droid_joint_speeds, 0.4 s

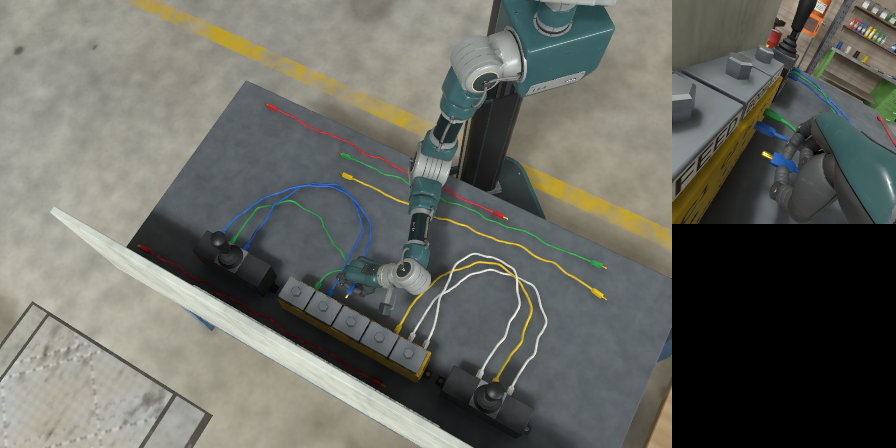R joints 7 18 25 85 -41 -100 103, 347 -570 46, 0 -34 -94, -68 -69 25, 0, tips 19 35 106, 19 56 107, 6 45 63, -10 42 56, -22 41 51. Torso joints 783. Base. Camera 874 -599 1760, -39 2 -92, 26 96 -9

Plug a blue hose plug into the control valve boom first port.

[0.13, 0.10, -0.04, -0.24, 0.05, 0.06, 0.05, 1.00, 0.000, 0.000, 0.000, 0.000, 0.000, 0.000, 0.000, 0.000, 0.000, 0.000, 0.000, 0.000, 0.000, 0.000, 0.000, 0.001, 0.000, 0.000, 0.000]
